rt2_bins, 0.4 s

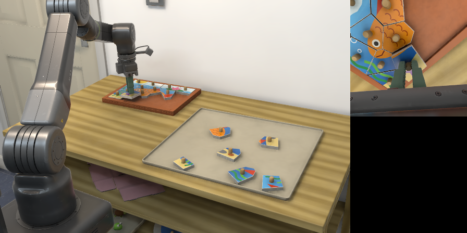R 696 199 54, 0 0 -100, -63 -78 0, 11. Base. Camera -525 -791 683, 76 49 -44, 52 -85 -5

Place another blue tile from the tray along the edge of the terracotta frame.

0 128 128 122 126 128 128 238 128 128 128
